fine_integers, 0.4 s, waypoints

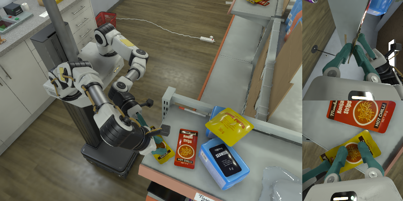R 619 -346 363, 43 41 -80, 68 -74 -1, 23. L 553 -306 348, 86 -48 -18, 15 -9 98, 1. Camera 743 -625 961, -30 56 -77, 90 43 -4
61919,-34643,36306,-25931,-10049,-8499,2325,55343,-30591,34754,15642,9181,7716,112

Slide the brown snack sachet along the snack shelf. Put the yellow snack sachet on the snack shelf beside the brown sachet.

61978,-36795,39102,-26696,-7767,-9776,2385,55526,-30541,37274,16218,9541,7443,8
